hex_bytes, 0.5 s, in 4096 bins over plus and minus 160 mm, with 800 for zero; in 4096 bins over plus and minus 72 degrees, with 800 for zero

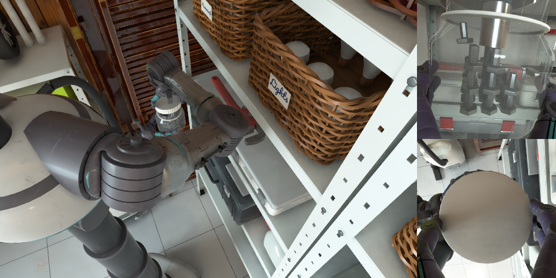R -138 600 599, -10 96 28, 95 0 33, 70, tips 0 -42 97, 8 39 97, -8 39 97. L -144 674 594, 88 -26 40, 41 0 -91, 82, tips 0 48 96, 8 -45 97, -8 -45 97. Camera 801, -2 79 61, 100 3 0

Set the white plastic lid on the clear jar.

7A38037F88058AD80157380080080080080080080080080080080080080080080032C800800800800800800800800800
